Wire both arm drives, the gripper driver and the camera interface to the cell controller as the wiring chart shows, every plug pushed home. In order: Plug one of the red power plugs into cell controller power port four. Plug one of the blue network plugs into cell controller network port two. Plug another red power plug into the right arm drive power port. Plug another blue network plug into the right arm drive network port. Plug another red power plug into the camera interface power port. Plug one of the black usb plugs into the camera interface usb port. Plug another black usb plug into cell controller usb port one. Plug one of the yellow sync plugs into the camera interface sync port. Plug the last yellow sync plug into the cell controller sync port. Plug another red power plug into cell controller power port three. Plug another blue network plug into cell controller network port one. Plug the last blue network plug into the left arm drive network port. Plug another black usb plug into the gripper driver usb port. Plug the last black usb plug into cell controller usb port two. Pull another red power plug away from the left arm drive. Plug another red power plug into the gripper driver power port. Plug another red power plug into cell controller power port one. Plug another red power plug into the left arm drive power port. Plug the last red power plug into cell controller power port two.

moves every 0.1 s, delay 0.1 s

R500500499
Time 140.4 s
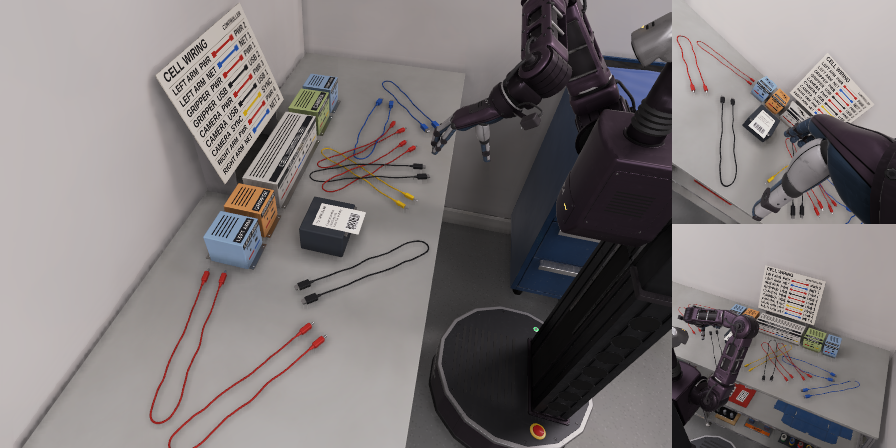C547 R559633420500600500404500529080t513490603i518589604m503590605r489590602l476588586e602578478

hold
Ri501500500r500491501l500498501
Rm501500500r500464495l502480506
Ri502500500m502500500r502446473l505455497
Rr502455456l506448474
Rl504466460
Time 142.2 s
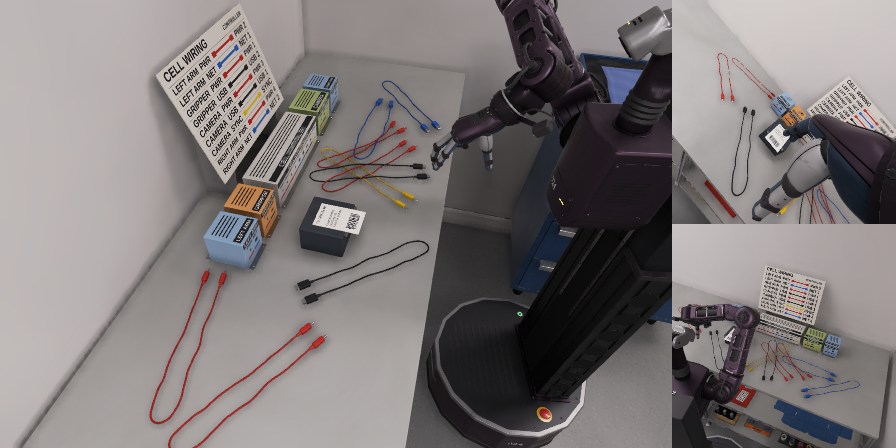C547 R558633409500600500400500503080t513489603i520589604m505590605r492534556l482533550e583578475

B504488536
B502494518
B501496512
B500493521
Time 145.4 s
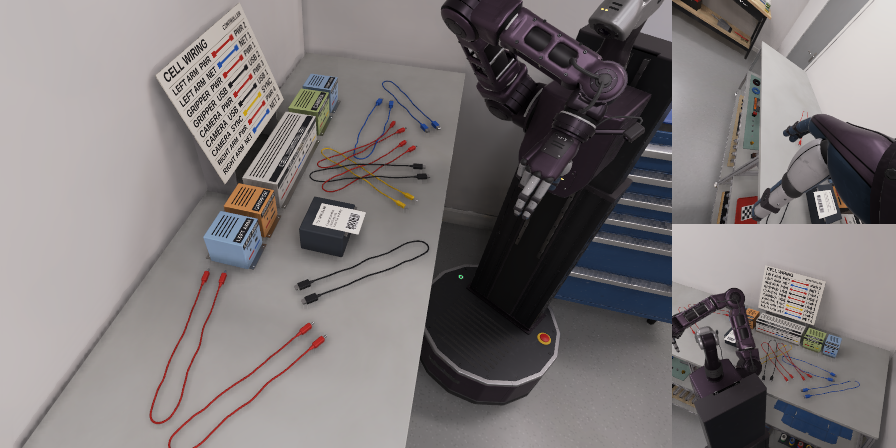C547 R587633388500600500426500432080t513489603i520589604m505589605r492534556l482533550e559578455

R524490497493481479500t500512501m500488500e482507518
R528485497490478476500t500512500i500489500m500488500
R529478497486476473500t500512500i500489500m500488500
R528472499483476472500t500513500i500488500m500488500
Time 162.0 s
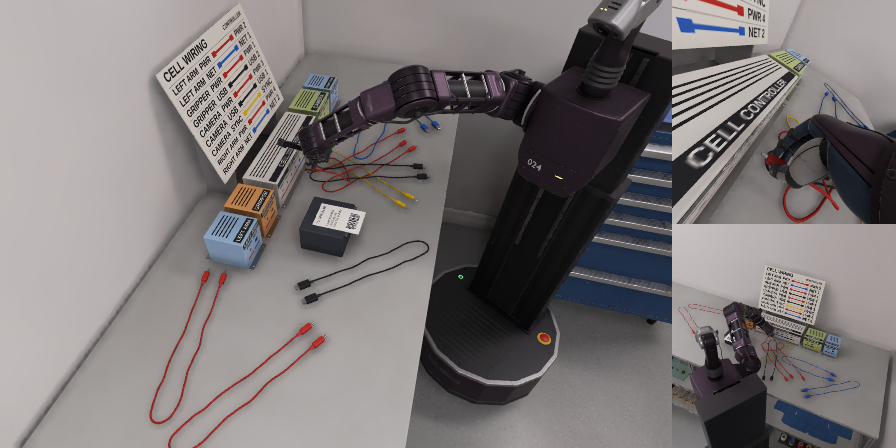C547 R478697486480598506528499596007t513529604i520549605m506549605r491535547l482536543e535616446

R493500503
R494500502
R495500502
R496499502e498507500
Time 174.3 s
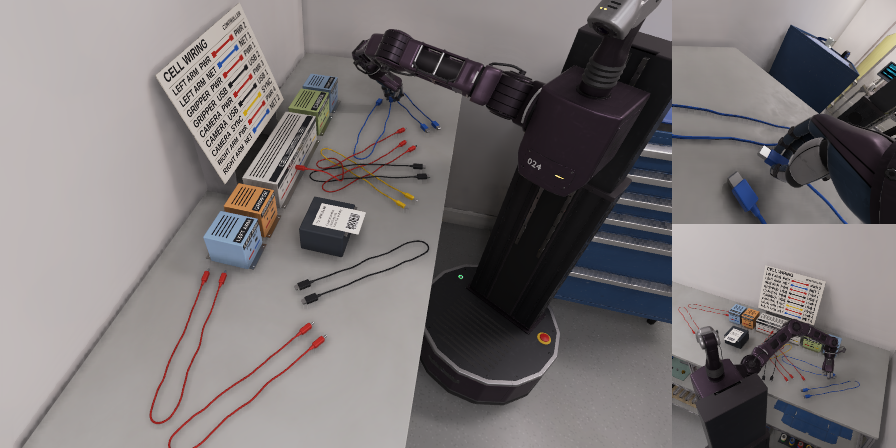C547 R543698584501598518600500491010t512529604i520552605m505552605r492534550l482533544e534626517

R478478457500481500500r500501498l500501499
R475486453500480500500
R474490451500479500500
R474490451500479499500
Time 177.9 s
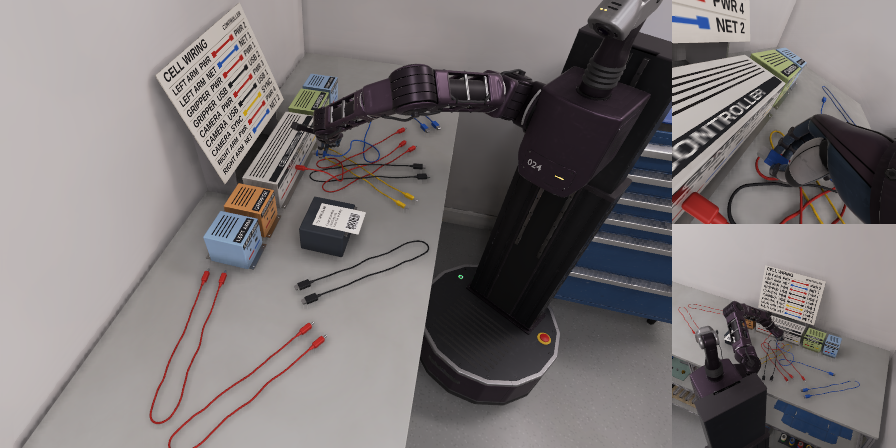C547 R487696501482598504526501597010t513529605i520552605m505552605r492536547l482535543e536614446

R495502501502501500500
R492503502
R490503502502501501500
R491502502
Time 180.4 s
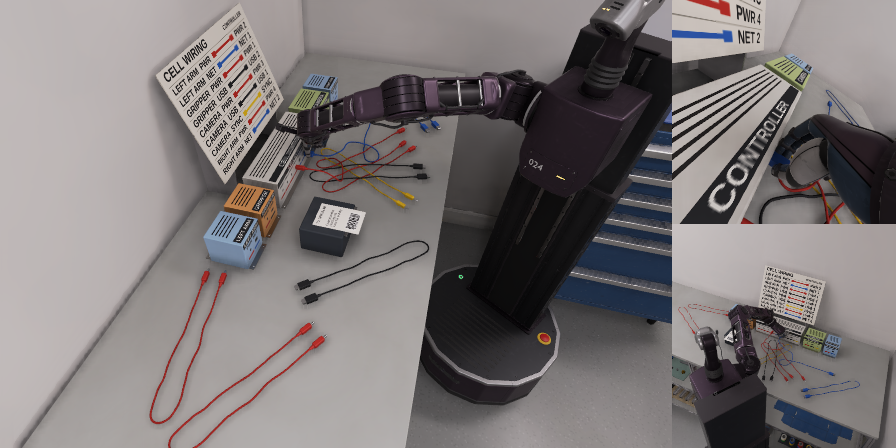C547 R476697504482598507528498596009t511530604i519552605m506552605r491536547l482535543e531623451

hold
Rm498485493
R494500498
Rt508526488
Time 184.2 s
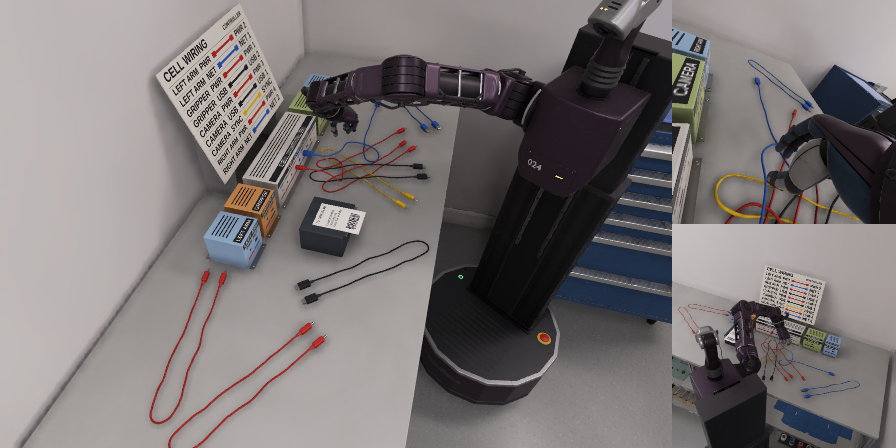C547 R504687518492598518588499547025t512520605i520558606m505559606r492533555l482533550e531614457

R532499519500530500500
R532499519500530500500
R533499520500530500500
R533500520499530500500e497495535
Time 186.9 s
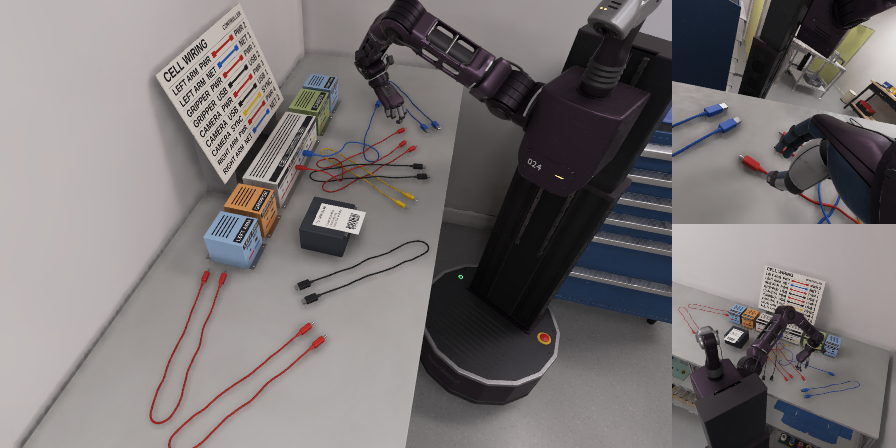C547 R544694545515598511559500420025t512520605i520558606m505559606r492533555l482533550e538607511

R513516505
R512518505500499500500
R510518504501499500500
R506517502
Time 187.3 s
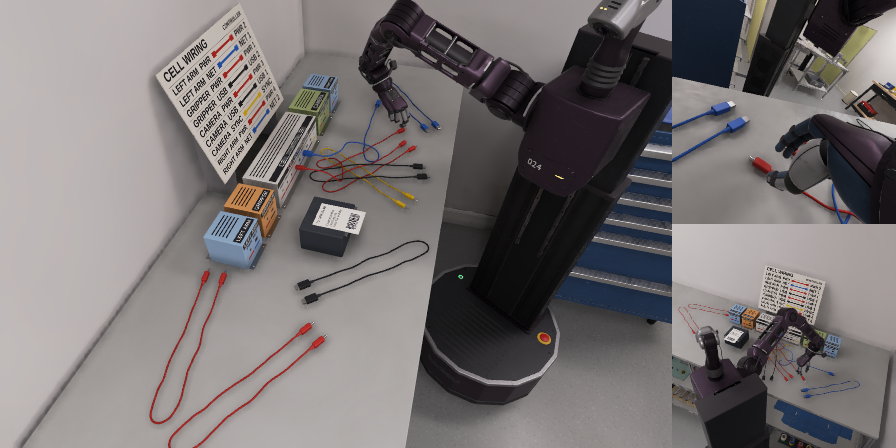C547 R548701547515598511560500420025t512520605i520558606m505559606r492533555l482533550e538611515

R503514500
R501511499
R501506499
hold
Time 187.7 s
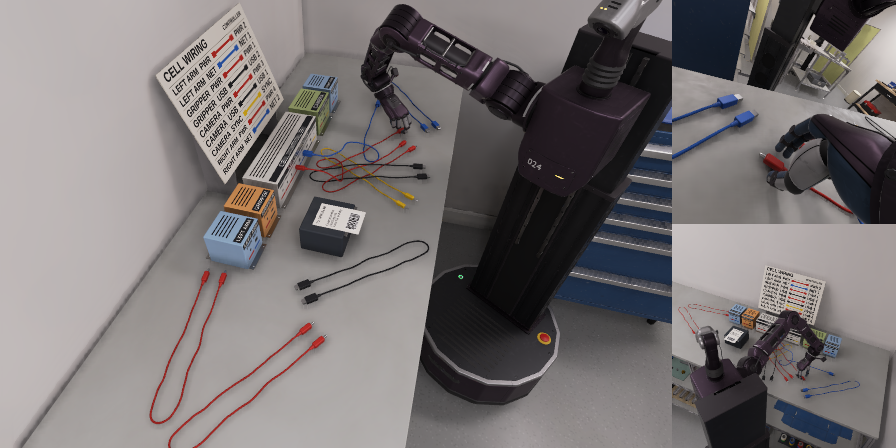C547 R549706547515598512561500421025t512520605i520558606m505559606r492533555l482533550e537614517

hold
hold
R500501500t500506500i500494500m500494500
R500502500
R500502500t500506500i500494500m500494500
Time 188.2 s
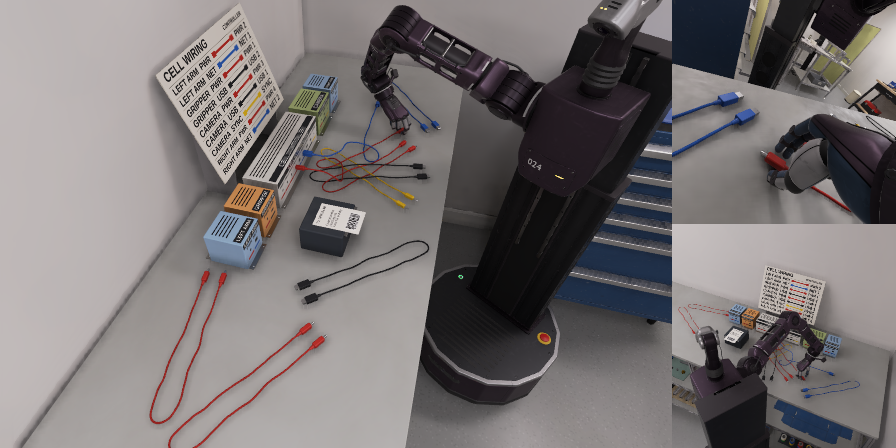C547 R549707548515598512561501421017t512524605i520554606m505555606r492533555l482533550e537615517

Rt500505500i500494500m500494500
Rt500505500i500494500m500494500
Rt500505500i500494500m500494500
Rt500503499i499497499m500498499
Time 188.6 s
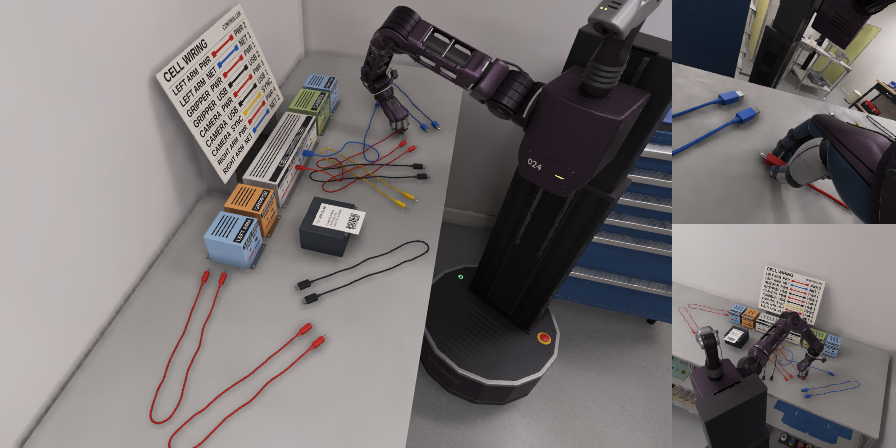C547 R549707548515598512561501421009t512527605i520549606m505549607r492533555l482533550e537615517

Rt501509497i499496498m500496497r500500499l500500499
Rt502514495i498494497m500494496r500500497l501500498
Rt502516494
Ri499492497m500493497l501501498
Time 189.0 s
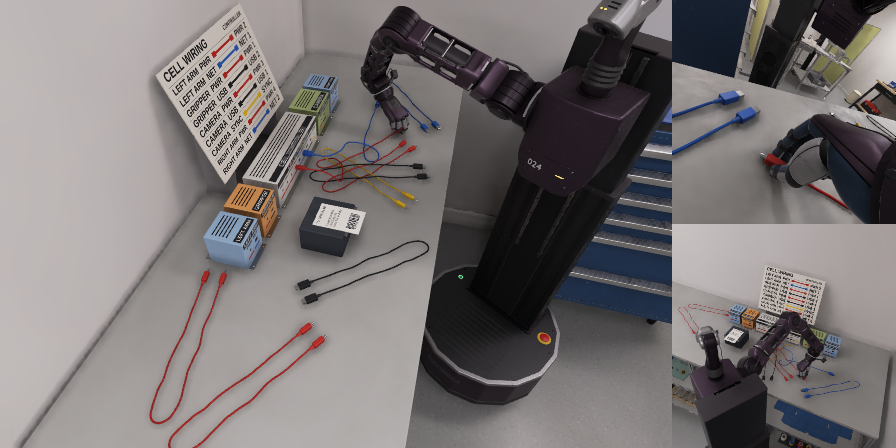C547 R549707548515598512561501421007t513529605i520549606m505549605r492533553l482533548e537615517

Rr500500498l501500498
Rt501514495r500500498
R500493499500499500500r500500498l500500498
R500481499500498500500
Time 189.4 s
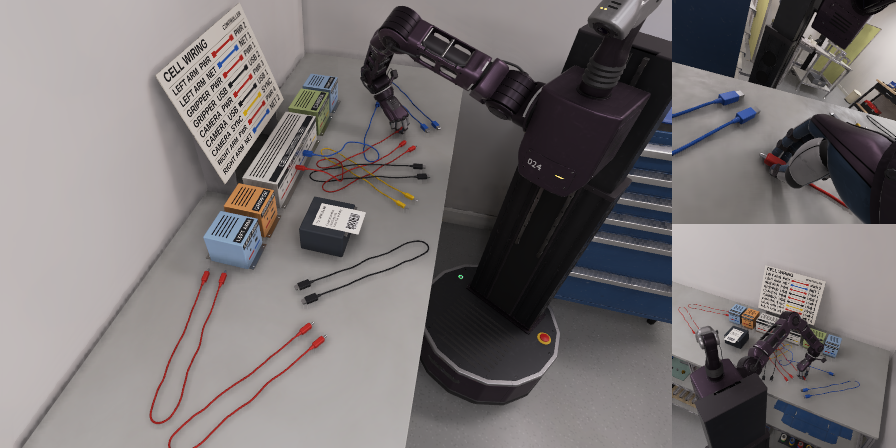C547 R549706548515598512561501421007t513529604i521548605m506549605r492533551l483533546e537614517

R498470501500493500500r500500498l500500498
R494466505500485500500
R489471509499477500500
R485480511500473500500r500501498l500501499
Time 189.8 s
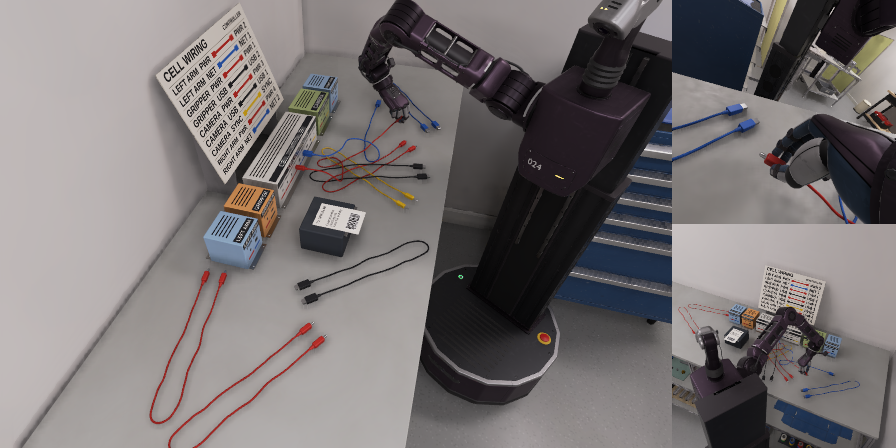C547 R547695550512598514574500433007t512529604i521548605m506549606r492533549l482533544e537608511

R483488512500472500500
R483491513500471500500
R484492513500471500500
R484492513500471500500
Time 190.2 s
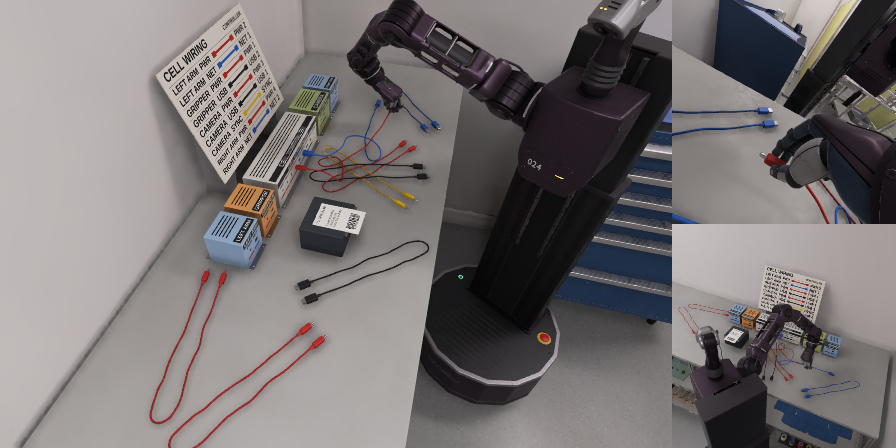C547 R540690555506598517594500467007t512529604i521548605m506549606r492534548l482534544e536606506

R484493513501471500500e500495493
R485493513501471500500
R484494513500471501500
R485495513500472500500t503514495r500501499l500501499
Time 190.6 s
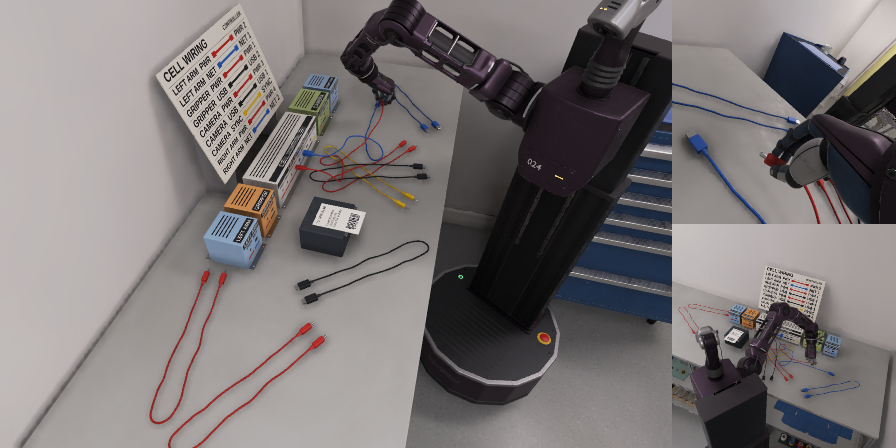C547 R533688561499598519600500506007t512529604i521548605m506549606r492534548l482534544e536604503

R484496514500471500500
R485498513501471500500
R484499513500471501500
R484500513500471501500
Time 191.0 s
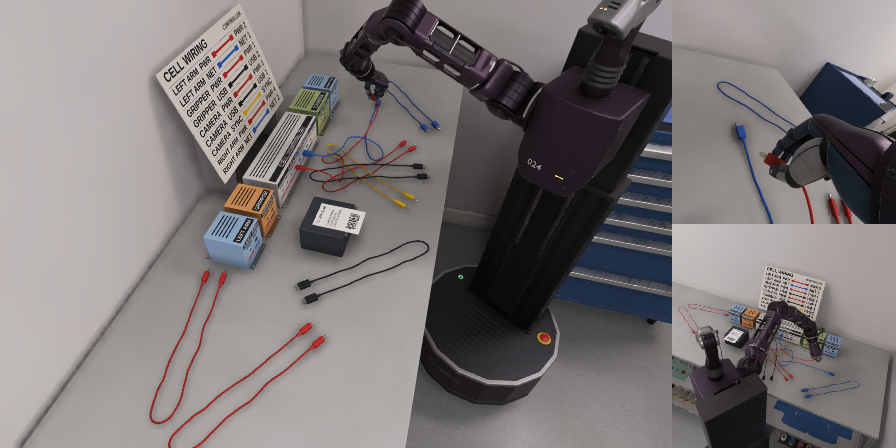C547 R526687566492598516589500545007t513529604i521548605m506549605r492535547l482535543e536602501

R484500514500471501500
R485500514501472501500
R485500514501472500500
R484501514500471500500
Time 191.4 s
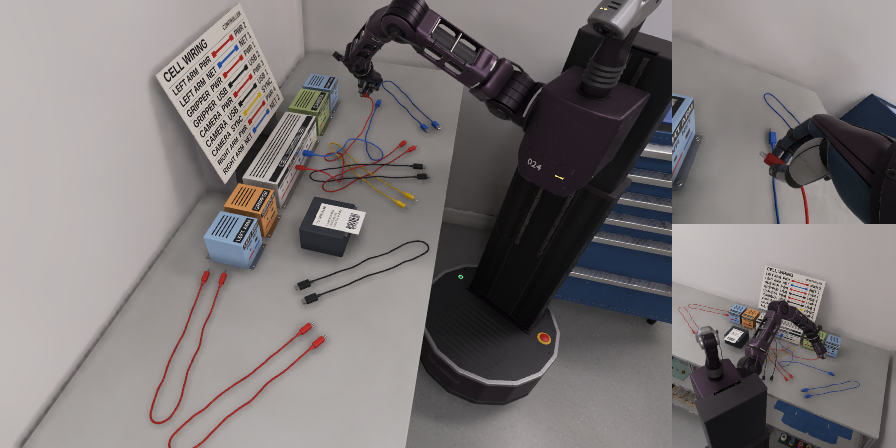C547 R519687571486598512565500576007t514529604i521548605m506549605r492535547l482535543e537601503

R483505514500471500500
R481510514500473501500
R481515511501477501500
R482519508500484500500
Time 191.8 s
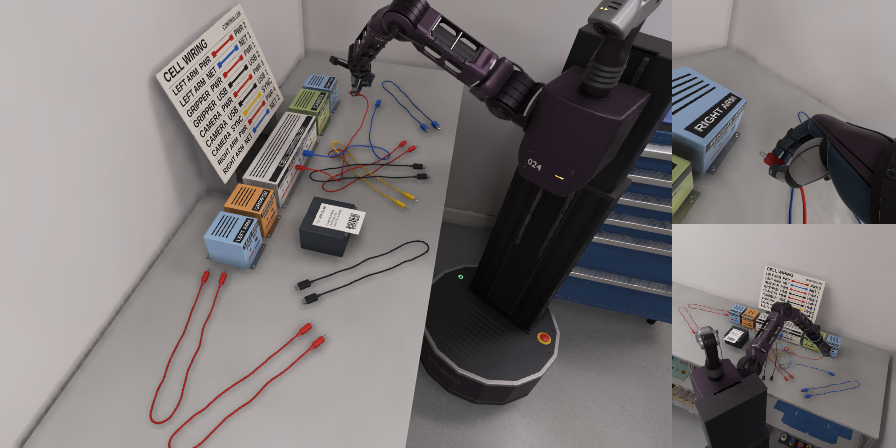C547 R511691577482598506533501594007t514529604i521548605m506548605r492535547l482535543e538603508

R488517504500491500500
R494509502t500515495r499501500
R499502499
hold
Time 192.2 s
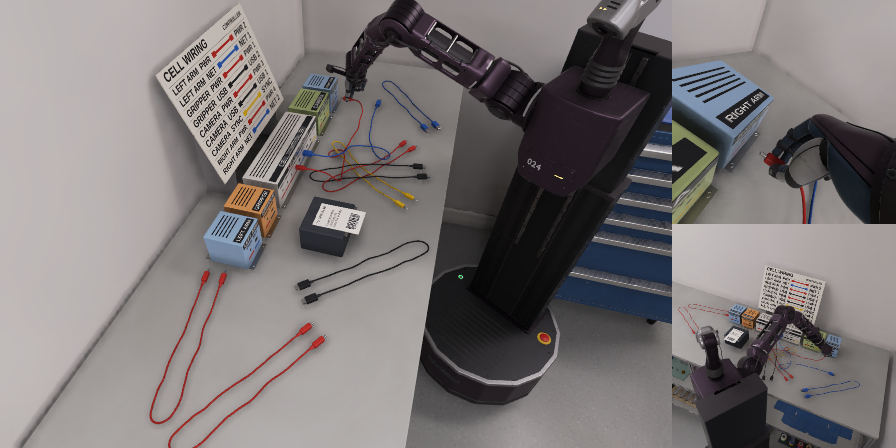C547 R507696578482598504525501597007t513529604i521548605m506548605r491536547l482535543e537608510

hold
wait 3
R497500502
R493502504500501499500
R491503504
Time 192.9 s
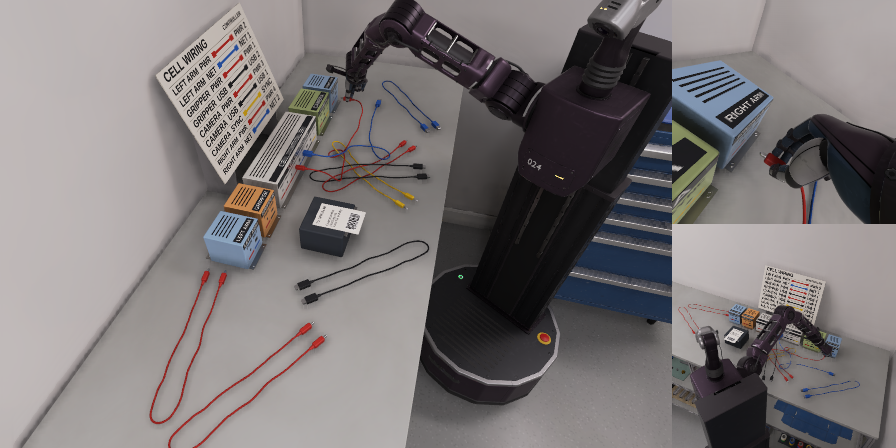C547 R507696578482598504526501597007t513529604i521548605m506548605r491536547l482535543e537609511

R490502504501501499500
R492501503
R493500502
R494500501
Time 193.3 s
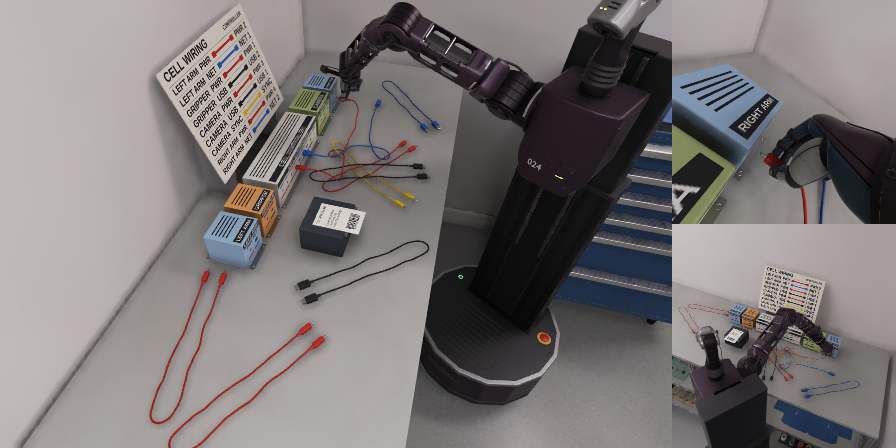C547 R503697580484598505527500596007t513529604i521548605m506548605r491536547l482535543e536612513

R495499501
R496499500
R496499500
R497499499
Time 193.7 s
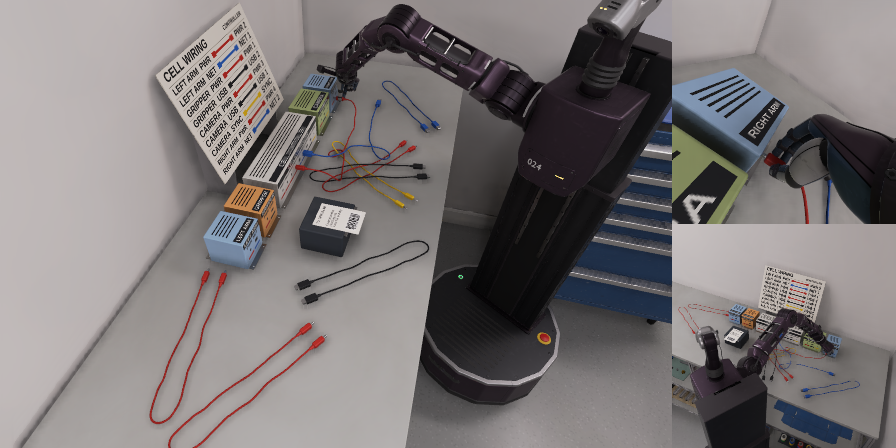C547 R501697580484599505527499596007t513529604i521548605m506548605r491536547l482535543e536613514

R497499499
hold
hold
hold
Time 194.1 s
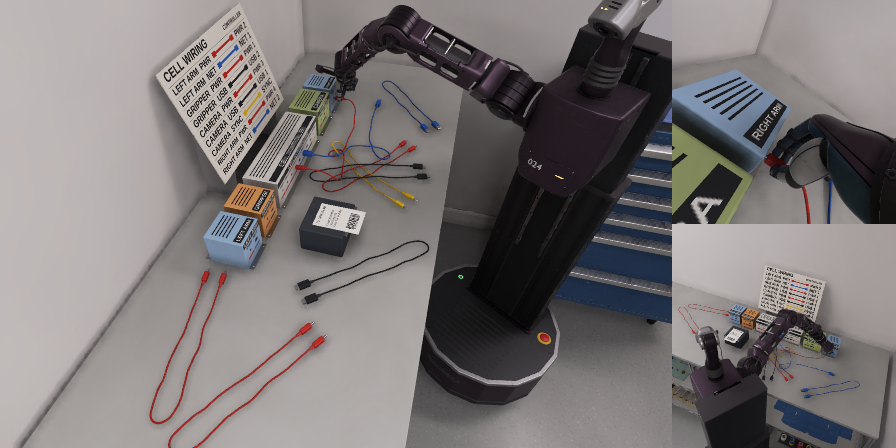C547 R500697581484599505527499596007t512529604i521548605m506548605r491536547l482535543e536613514

Rt503518494i498491497m499493497
Rt504526489i497487495m499489495
R497500500t504527488m499488494
R495500500i496486494
R494500500m499487493
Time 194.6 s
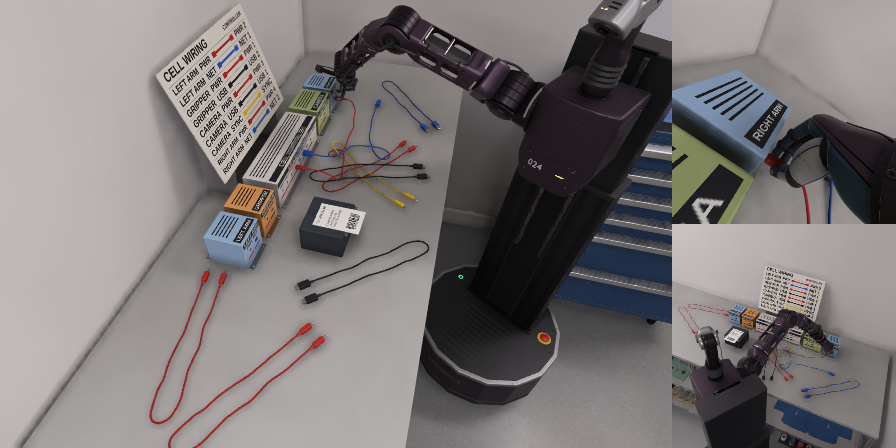C547 R499697581484599505527499596006t512529604i520548606m506549605r491536547l482535543e536614514

R493500499
R492500499
R491501499
R490501499
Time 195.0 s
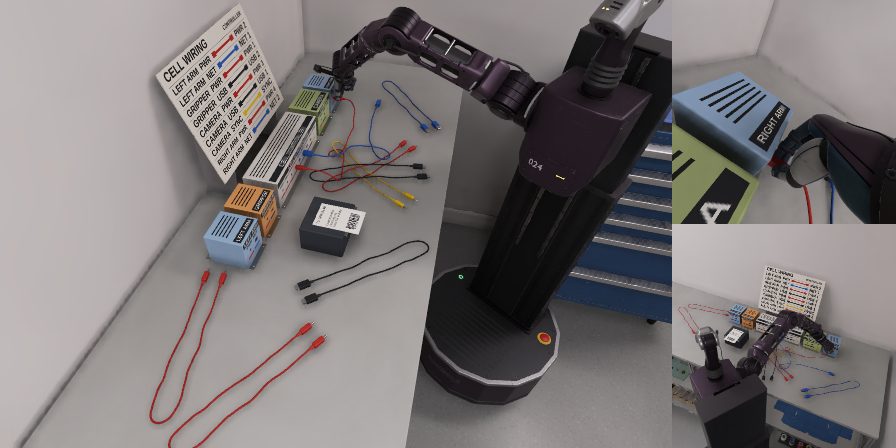C547 R498697581484599505528499596006t510530604i518548605m507548605r491536547l482535543e536615515

R489501499t508527487
hold
hold
hold
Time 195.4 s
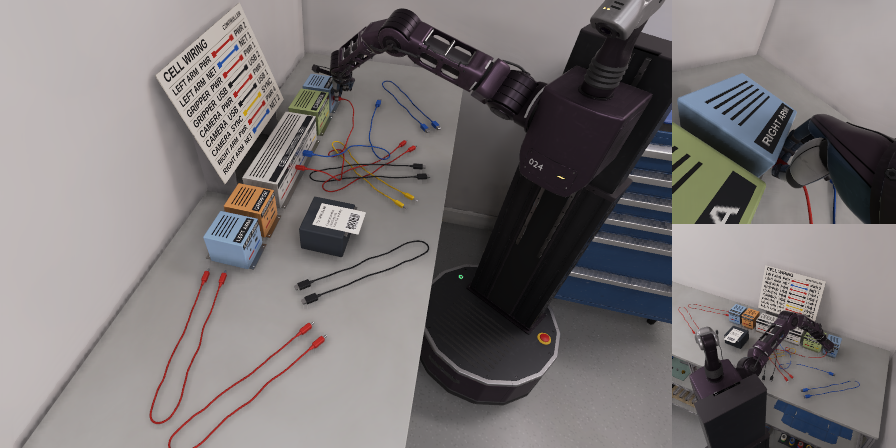C547 R497697581484599505528499596006t510530604i518548605m507548605r491536547l482535543e536616515

R496500499
R499500499
R502500499
R503499498
R503499498
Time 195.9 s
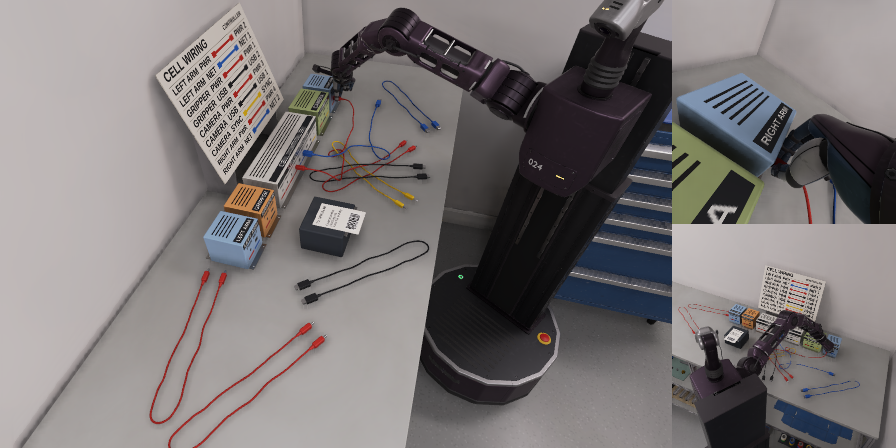C547 R498697581483598505527499596006t512530604i518548605m507548605r491536547l482535543e536615515

hold
hold
hold
Rt503514495i500493497m498493497
R502498499t499500500i500499500m500499500
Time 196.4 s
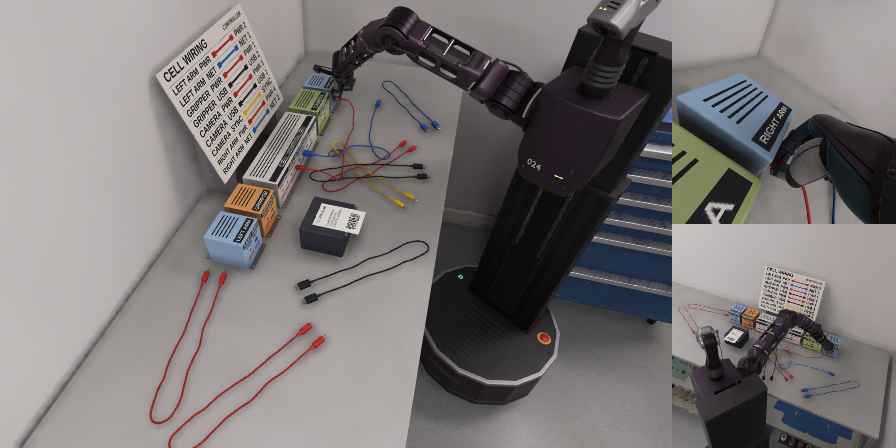C547 R498697581483598505527499596007t513529604i519549606m506549606r491536547l482535543e536614514

R502497499t500498500i500502500m500502500
R502495499t500496500i500504500m501504500
R503489499t500496499i500506499m500506499r500500501l500500501
R505483498t500496500m499505500r501497503l501498502
R508481497t500498500i501502500m499502500r500498505l501498504
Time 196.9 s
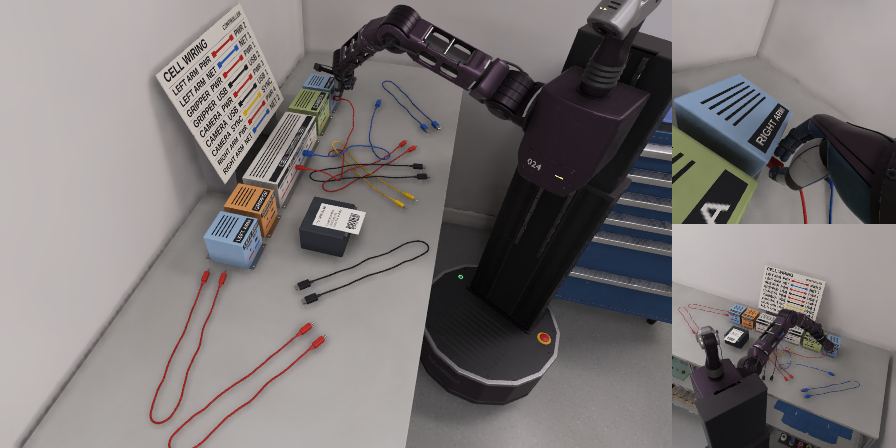C547 R499695581483598505527499596016t512525604i519553605m507554605r491536547l481535543e537611514

R510482496m499500500r500499503l500499503
R508488497t500501500r500500502l500500502
Rr500500502l500501503
hold
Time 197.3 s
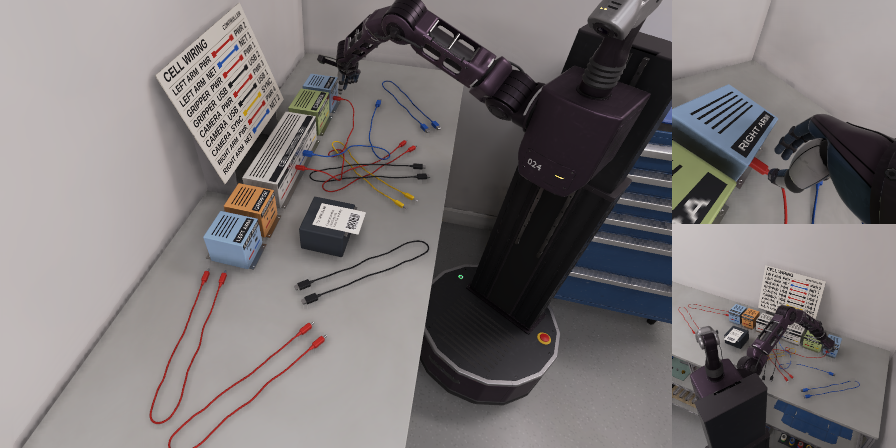C547 R502689580483598505527499596018t512524604i520554605m506555605r492534551l482533547e538606512

R500500499r500500502l500500501
Rr500500502l500500501
R503499499500504500500t500492500i500508500m500507500
R506498499500509500500r500500502
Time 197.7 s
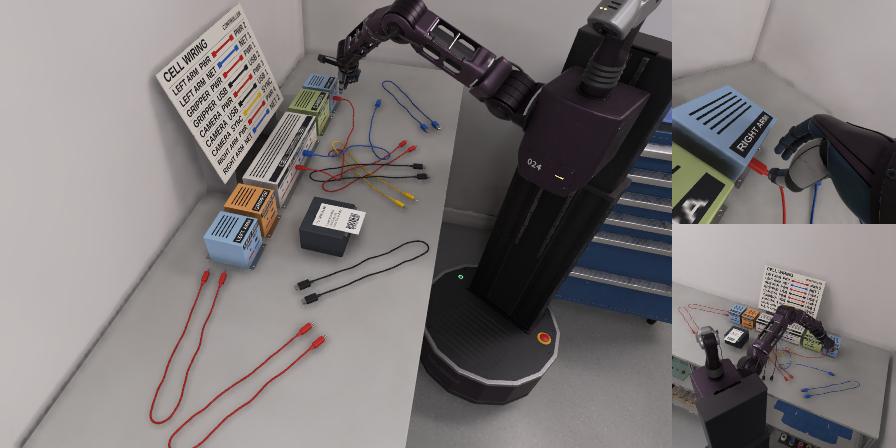C547 R502689580483598505527499596018t512524604i520555605m506555605r492534554l482534549e538606512

R512498499500516500500i500506500
R518497500500522500500
R523497501500525500500
R526497501500527500500l501499501e501504505
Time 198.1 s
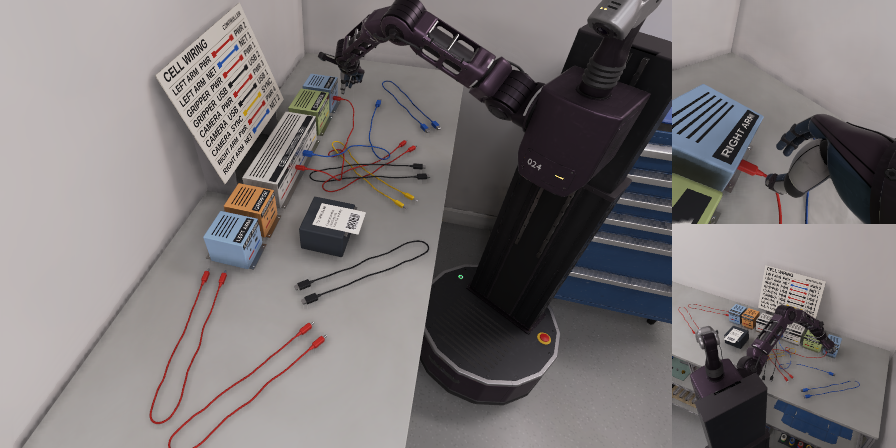C547 R507688581485598509549500587032t512517604i520562605m506562605r492533555l482534549e537607511

R527498501500527500500
R526499501500528500500
R526499501500528500500
R526501501500528499500
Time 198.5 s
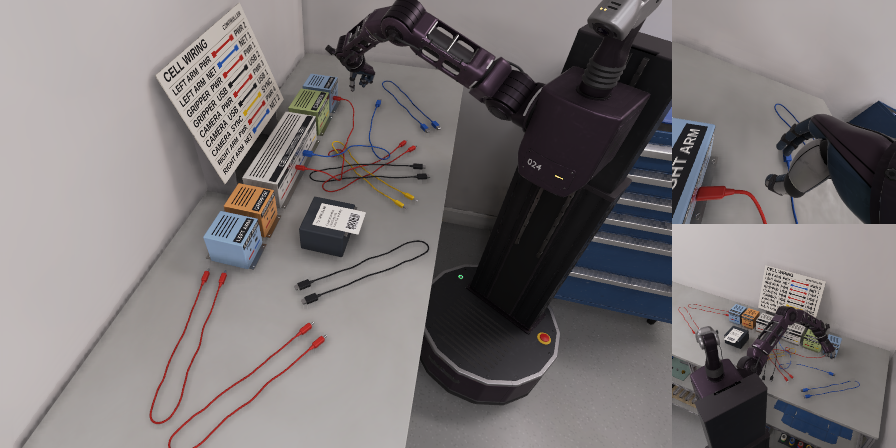C547 R517688582489598514578500563033t512516604i520562605m506562605r492533556l482533550e538609513

R526502501500527499500
R525502501500528499500
R524504501500527500500
R523506501501526500500
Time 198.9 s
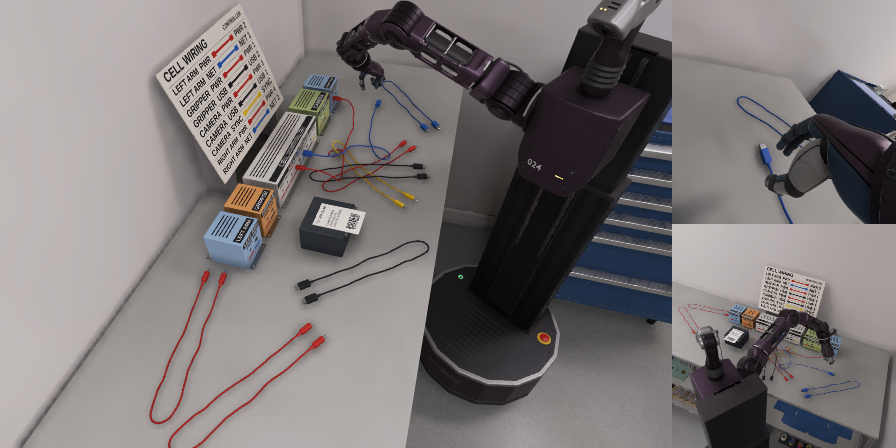C547 R527688583496598517596499528033t512516604i520562605m506562605r492533556l482533550e538613518

R517509500501522500500
R510512499501518500500
R504511499501512500500
R502506499
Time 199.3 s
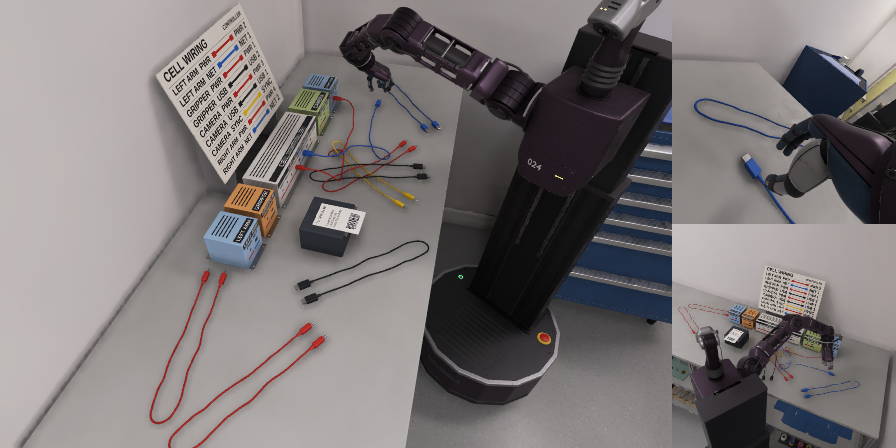C547 R533693583500598519600500500033t512516604i520562605m506562605r492533556l482533550e539619522

R501501499
hold
hold
hold
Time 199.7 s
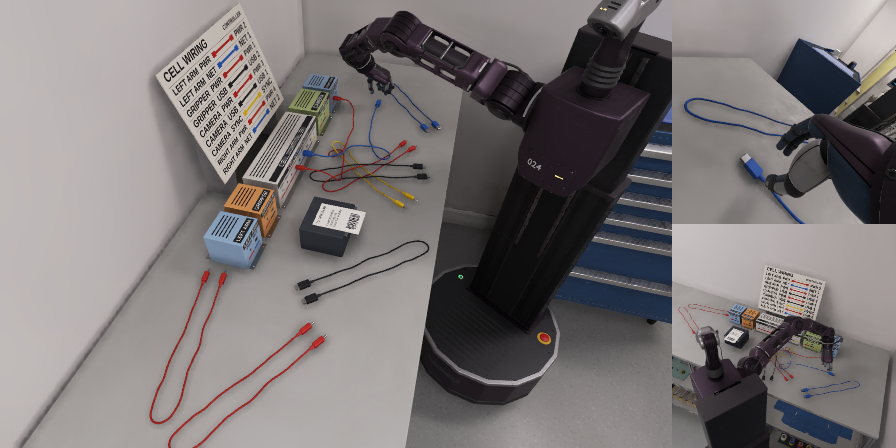C547 R534694583501598519600500497033t512516604i520562605m506562605r492533556l482533550e539620522

R501506503500501500500
R501512507
R502517509500502500500
R502518509
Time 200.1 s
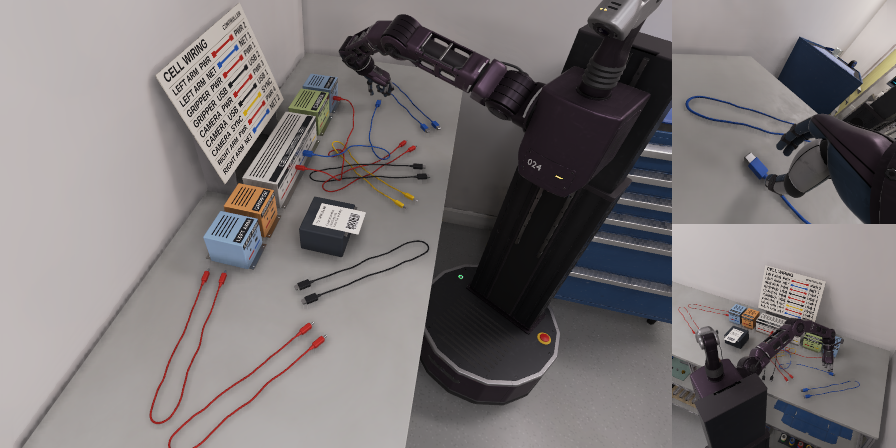C547 R534698586501598519600499496033t512516604i520562605m506562605r492533556l482533550e540625526

R501518506500501501500
R501517503
R501514500
R501511499
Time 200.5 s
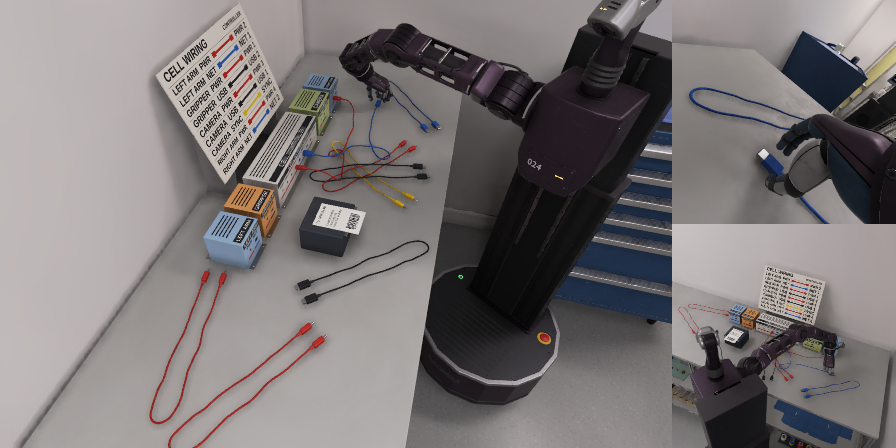C547 R534705588501598519600500495033t512516604i520562605m506562605r492533556l482533550e542631530

hold
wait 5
R501499498
hold
hold
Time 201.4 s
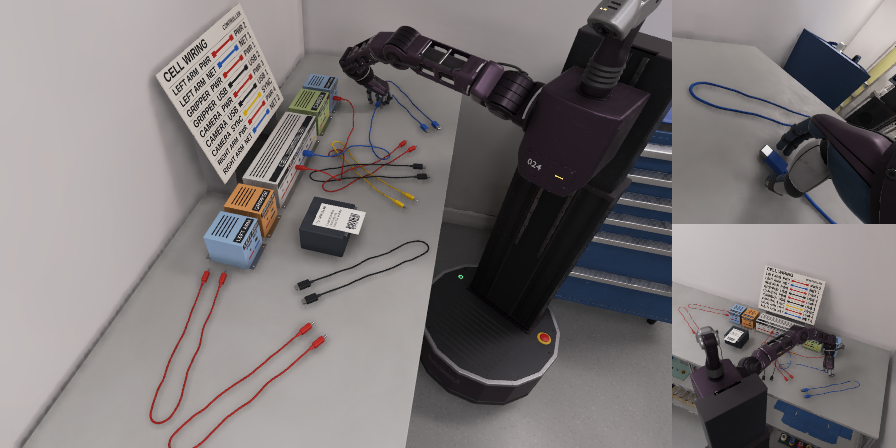C547 R534706588501598519600500495033t512516604i520562605m506562605r492533556l482533550e542632530

hold
R501501499t500505500i500495500m500495500
R501502499
Rt500505500i500495500m500495500
Rt500504500i500494500m500495500
Rt500504500i500495500m500495500
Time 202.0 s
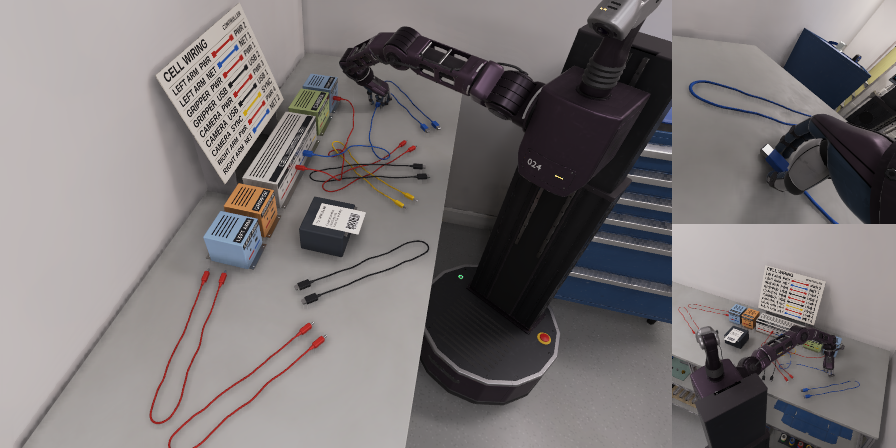C547 R534707588501598519600500495023t512521604i520557605m506557605r492533556l482533550e543632530

Rt500504500i500494500m500495500
Rt500504500i500494500m500494500
Rt500504500i500494500m500495500
Rt500499500i500499500m500494500
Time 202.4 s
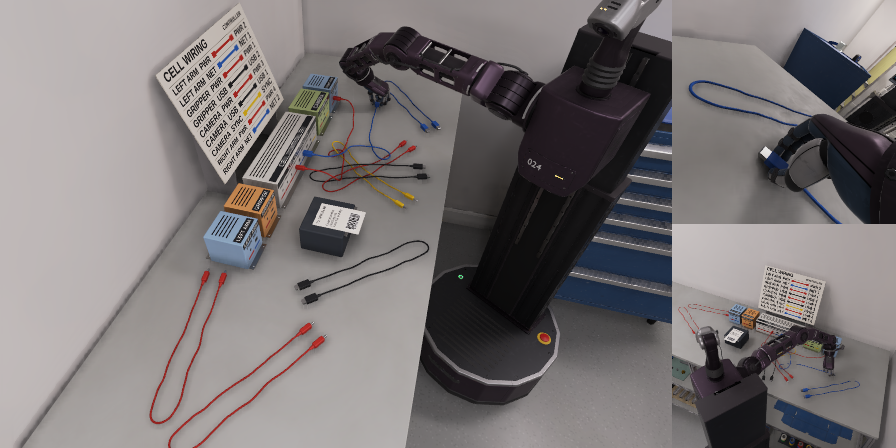C547 R534707588501598519600500495013t512524605i520551606m506550606r492533556l482533550e543632530

Rt500502499i500497499m499499499
Rt501508498i499495498m499497498r500500499l500500499
Rt502514496i499493497m499496497r500500497l500500498
Rt502516495i499492497m500494497
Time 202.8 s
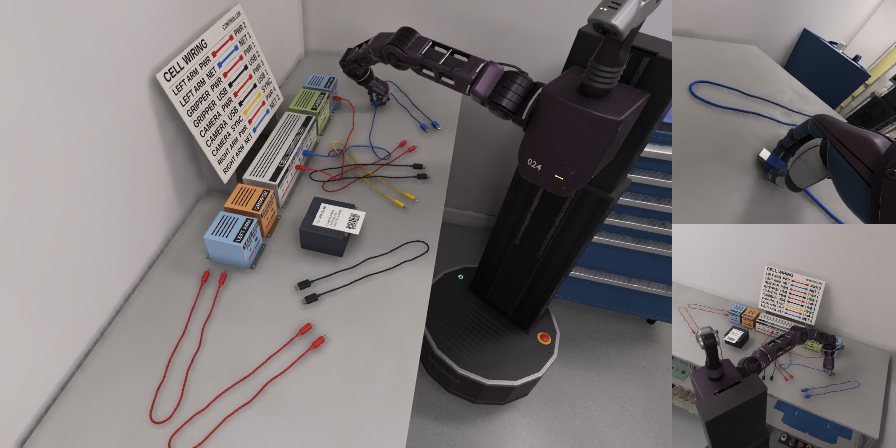C547 R534707588501598519600500495012t512524604i520549606m505548605r492533555l482533550e543632530

R501493498l501500498
R501482498500499500500r500500498l501500498
R498471498500493500500t502514496r500500498
R495466497500486500500r500500498l500500498e493470485
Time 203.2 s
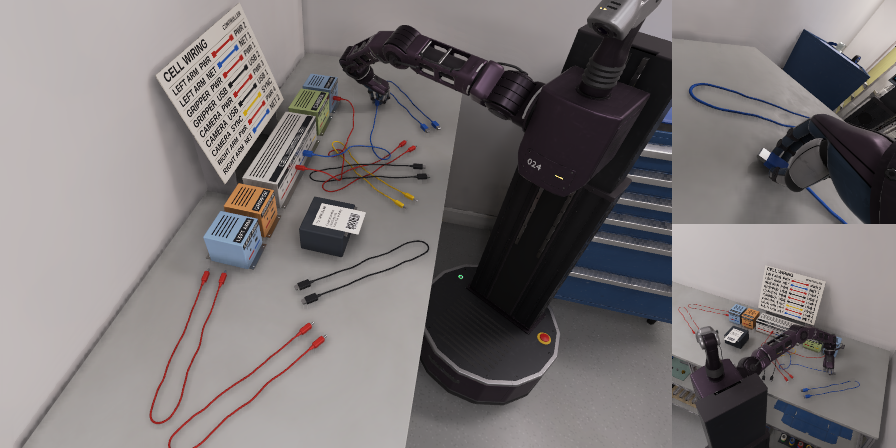C547 R534703588500598519600500496010t512526604i521549605m506548605r492533552l483533547e541628528

R491470496500479500500
R489480496500475500500r500500498l500500498
R488489497500473500500
R487492497500472500500
